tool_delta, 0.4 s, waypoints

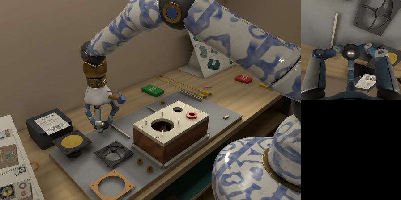R -167 504 737, 0 100 0, -84 0 -55, 43, tips 0 -29 147, 26 15 146, -26 15 146. Base. Camera 584, 0 49 87, 100 0 0

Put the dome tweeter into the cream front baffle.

R559371431500500500485t500516494i481489491m519488491 B500500500
